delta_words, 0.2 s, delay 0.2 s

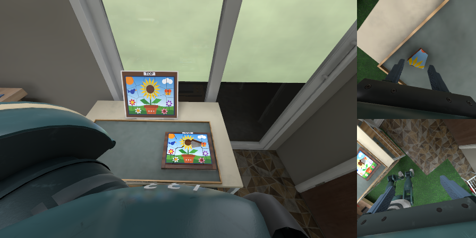R 444 89 34, 0 100 0, 85 0 -53, 110. L -469 543 294, 0 100 0, 83 0 56, 57. Base. Head 32 46. Camera 1370, 0 72 70, 100 0 0

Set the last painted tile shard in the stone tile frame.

L left 1 down 20 B500500500 E500500
